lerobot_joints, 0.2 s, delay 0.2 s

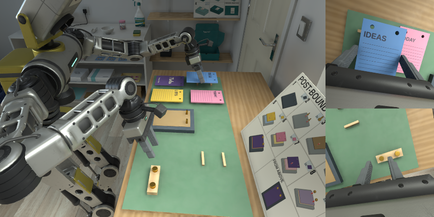R joints 103 77 -93 132 -100 88 68, 382 -301 122, 33 -8 -94, -23 -97 0, 40. L joints 65 26 -41 70 -134 92 17, 630 224 80, 38 -5 -92, -14 -99 0, 104. Torso joints 406. Base. Camera 394 -793 615, 3 81 -58, 100 -5 -2
{"right_j1.pos": 103.0, "right_j2.pos": 77.4, "right_j3.pos": -92.6, "right_j4.pos": 132.1, "right_j5.pos": -99.6, "right_j6.pos": 88.0, "right_j7.pos": 68.0, "right_grip.pos": 36, "left_j1.pos": 64.9, "left_j2.pos": 25.7, "left_j3.pos": -40.7, "left_j4.pos": 70.3, "left_j5.pos": -133.9, "left_j6.pos": 92.5, "left_j7.pos": 16.7, "left_grip.pos": 95, "t1.pos": 405.8, "forward.pos": 0.0, "left.pos": 0.0, "turn_left.pos": 0.0}

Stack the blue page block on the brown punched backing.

{"right_j1.pos": 103.1, "right_j2.pos": 77.4, "right_j3.pos": -92.6, "right_j4.pos": 132.2, "right_j5.pos": -99.6, "right_j6.pos": 88.0, "right_j7.pos": 68.1, "right_grip.pos": 36, "left_j1.pos": 61.6, "left_j2.pos": 22.3, "left_j3.pos": -45.1, "left_j4.pos": 86.7, "left_j5.pos": -135.2, "left_j6.pos": 99.8, "left_j7.pos": 33.3, "left_grip.pos": 85, "t1.pos": 405.4, "forward.pos": -0.1, "left.pos": 0.0, "turn_left.pos": 0.0}
